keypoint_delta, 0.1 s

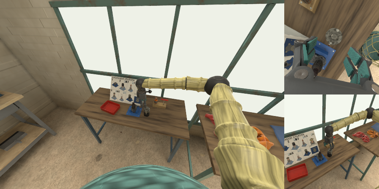R 15 649 642, 11 99 4, -3 5 -100, 82. Camera 826, 0 64 76, 100 0 0

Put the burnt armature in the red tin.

R469483496504495508531498509
